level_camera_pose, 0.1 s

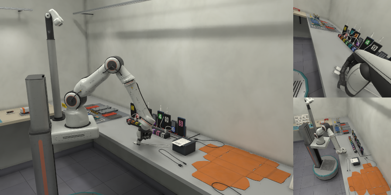R -64 733 1594, -24 96 13, 12 -10 99, 0, tips 24 56 155, 27 74 157, 9 62 95, -14 58 85, -30 58 76. Base. Camera 1538, 0 24 97, 100 1 0
R484683648476596513512490599000t500500500i500500500m500500500r500500500l500500500 B500500500

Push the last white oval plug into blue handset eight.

R484670648479596516509485598000t501509496i501492495m500500496r500501496l500501497
